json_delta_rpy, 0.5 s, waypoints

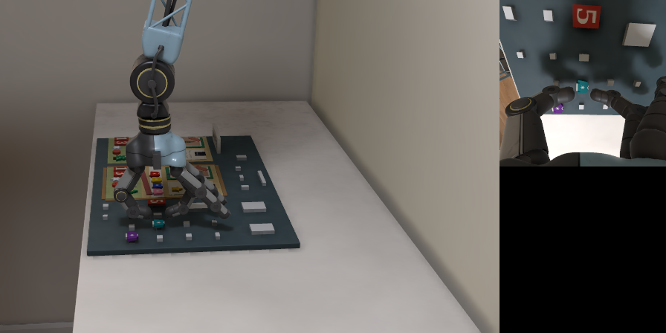R 491 -58 890, 3 0 -100, 99 -13 3, 25, tips 0 -26 158, 30 125 157, 0 23 160, -30 125 157. Camera 249 -1532 1542, 26 90 -34, 96 -27 3

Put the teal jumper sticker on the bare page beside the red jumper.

{"arm": {"position": {"x": -0.7, "y": 0.9, "z": -12.6}, "rotation": {"roll": -0.1, "pitch": -0.1, "yaw": 0.0}, "thumb": {"thumb_x": 0.0, "thumb_y": 0.3, "thumb_z": 0.6}, "index": {"index_x": 0.0, "index_y": 0.1, "index_z": -0.1}, "middle": {"middle_x": 0.0, "middle_y": 0.3, "middle_z": 0.1}, "ring": {"ring_x": 0.0, "ring_y": 0.2, "ring_z": 0.4}}}
